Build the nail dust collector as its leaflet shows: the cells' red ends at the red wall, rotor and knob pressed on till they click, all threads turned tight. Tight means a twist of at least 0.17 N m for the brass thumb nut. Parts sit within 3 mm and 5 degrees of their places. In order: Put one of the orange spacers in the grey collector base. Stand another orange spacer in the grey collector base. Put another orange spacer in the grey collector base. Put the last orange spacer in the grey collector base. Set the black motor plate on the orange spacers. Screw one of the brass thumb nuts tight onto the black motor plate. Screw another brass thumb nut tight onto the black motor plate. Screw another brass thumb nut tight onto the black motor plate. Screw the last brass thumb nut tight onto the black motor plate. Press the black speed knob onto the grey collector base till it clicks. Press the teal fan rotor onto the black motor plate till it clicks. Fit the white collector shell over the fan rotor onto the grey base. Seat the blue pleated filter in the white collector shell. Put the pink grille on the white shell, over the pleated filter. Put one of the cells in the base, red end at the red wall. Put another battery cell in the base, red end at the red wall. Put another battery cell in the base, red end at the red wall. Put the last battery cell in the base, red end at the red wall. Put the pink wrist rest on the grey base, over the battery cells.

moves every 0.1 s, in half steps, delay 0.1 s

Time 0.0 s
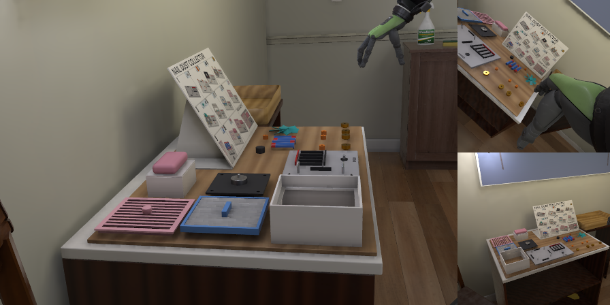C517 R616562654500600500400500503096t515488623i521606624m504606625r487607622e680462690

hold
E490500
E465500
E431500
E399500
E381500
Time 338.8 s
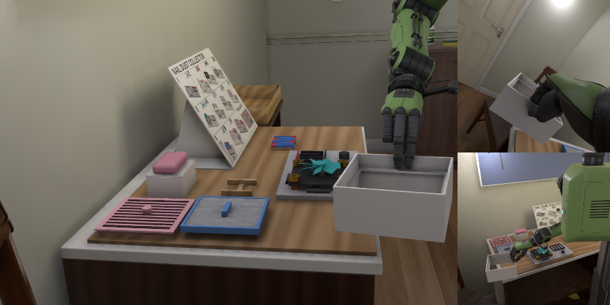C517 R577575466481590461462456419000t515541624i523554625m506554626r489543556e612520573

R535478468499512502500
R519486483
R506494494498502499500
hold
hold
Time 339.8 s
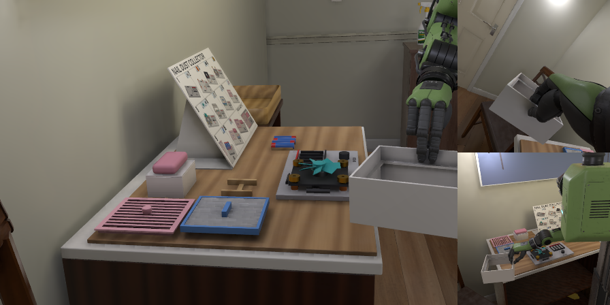C517 R583572460477590462456456422000t515541624i523554625m506554626r489543556e630530566

hold
hold
hold
B500500491
B500500479
B500500473
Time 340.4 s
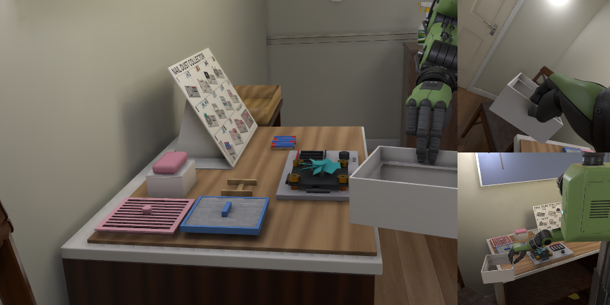C517 R582572461477590463456456422000t515541624i523554625m506554626r489543556e630530566

B500500481
B504500493
B514500499
B528500501
B541500501
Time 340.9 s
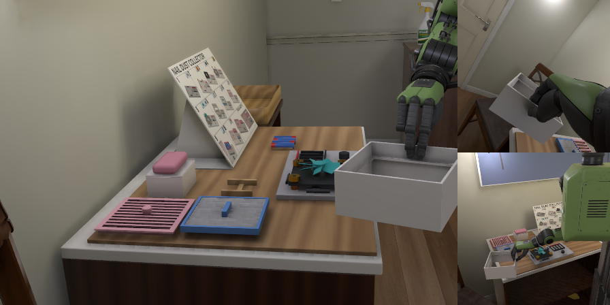C517 R579571465474590464452455425000t515541624i523554625m506554626r489543556e632530567

Rt506537479 B552500501
B559500500
B563500500
B562500500
B559500500
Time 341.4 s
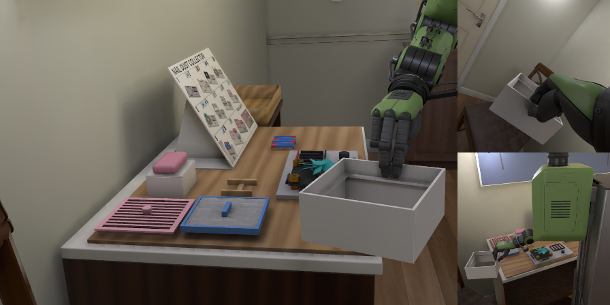C517 R562572443475590464452456424000t515541624i523554625m506553626r489543556e615530546

B552500499
B543500499
B530500500
B516500500
B504500498
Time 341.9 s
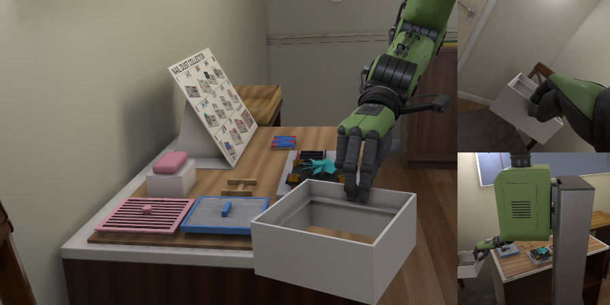C517 R545572423475590464451456424000t515541624i523554625m506553626r489543556e599530526

B499500491
B499500482
B500500473
B500500464
B500500456
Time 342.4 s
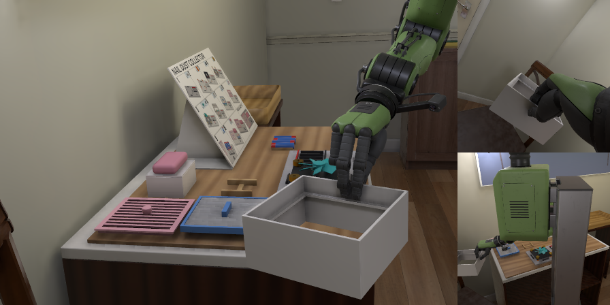C517 R544571427473590465448456427000t515541624i523554625m506554626r489543556e602530527

B500500448
B500500441
Rt505536479m498476483 B500500435
B500500430
B500500425
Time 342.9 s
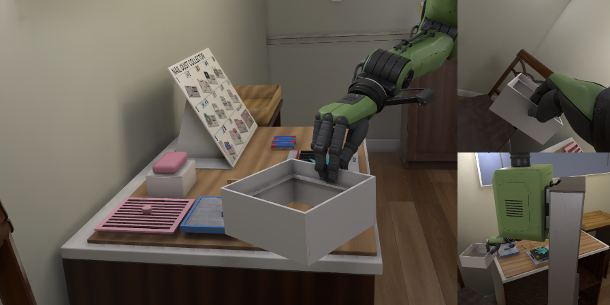C517 R540572447467590471435456438000t515541624i523554625m506553626r489543556e616530534

B500500421
B500500418
B500500417
R500500498 B500500416
B500500415
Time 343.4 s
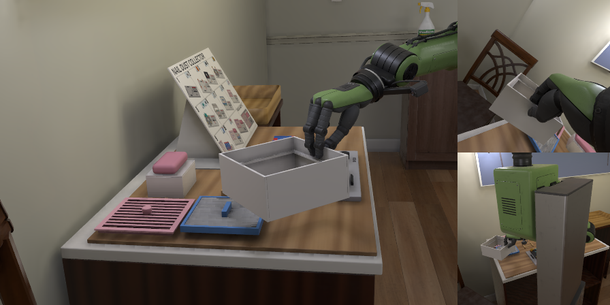C517 R541572477460590482420456460000t515541624i523554625m506553626r489543556e639530538

B500500417
B500500419
R499498498 B500500422
B500500426
B500500432
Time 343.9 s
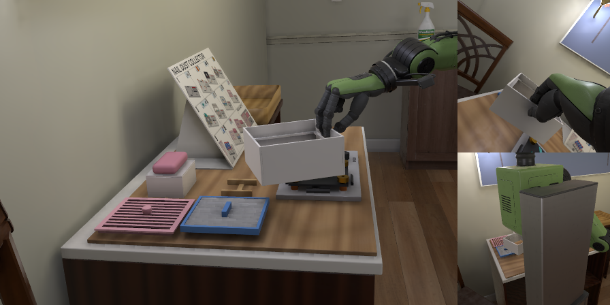C517 R551572507456590495411456486000t515541624i523554625m506553626r489543556e663530536

B500500437
B500500444
B500500451
B500500459
B500500467
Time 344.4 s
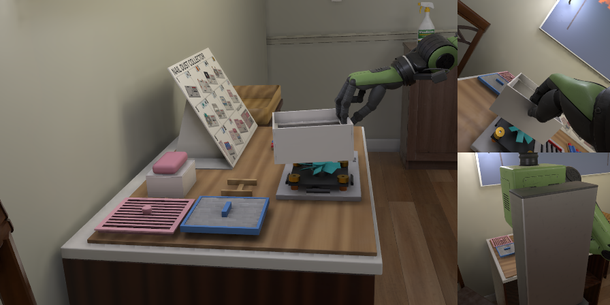C517 R564572525456590504410456505000t515541624i523554625m506553626r489543556e680530529

B500500476
B500500485
R497498497
hold
hold
